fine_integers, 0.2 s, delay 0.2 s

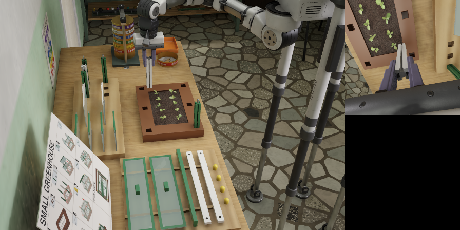R 727 -75 194, 1 -1 -100, 100 1 1, 20. Base. Camera 877 1321 1013, -14 -78 -61, -99 17 1
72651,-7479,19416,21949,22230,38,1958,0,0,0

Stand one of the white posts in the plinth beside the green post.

63665,-2276,19486,22007,22285,33,0,-9,24,0
